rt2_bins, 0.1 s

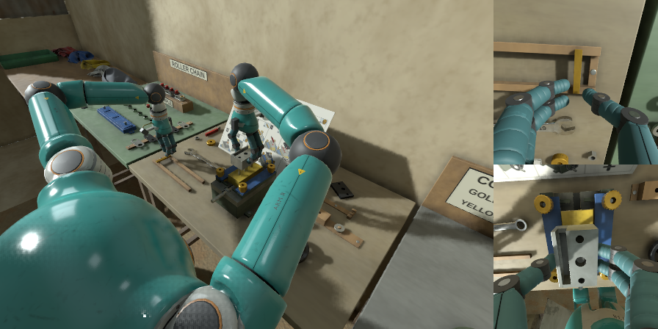R 489 103 1009, 1 -1 -100, -1 -100 1, 43, tips 0 -29 144, 12 31 146, -12 31 146. L 414 460 886, 0 0 -100, 1 100 0, 16, tips 0 17 145, 12 -16 147, -12 -16 147. Base. Camera 27 -335 1453, 58 54 -61, 69 -72 2

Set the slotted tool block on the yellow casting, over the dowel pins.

0 128 128 126 128 128 128 198 128 128 128 128 128 128 128 128 128 128 128 128 128 128 128 223 128 128 128 128 128 128 128 128 128 128 128 128
